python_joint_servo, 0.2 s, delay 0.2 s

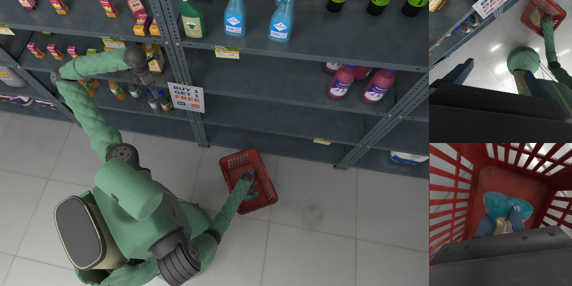R joints 10 -6 -27 59 -16 -75 108, 616 -15 108, 6 -26 -96, -97 -24 0, 35. L joints 73 98 -32 138 -56 114 -131, 350 471 1095, 0 0 -100, 0 -100 0, 110. Torso joints 487. Camera 252 -370 2177, 16 37 -92, 83 -55 -8
right.servo_j([0.174, -0.097, -0.469, 1.030, -0.282, -1.301, 1.893])
right.gripper.move(0.035)
left.servo_j([1.277, 1.710, -0.562, 2.407, -0.976, 1.994, -2.292])
left.gripper.move(0.110)
torso.move(0.487)

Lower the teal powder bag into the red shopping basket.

right.servo_j([0.216, -0.110, -0.455, 0.850, -0.284, -1.158, 1.918])
right.gripper.move(0.025)
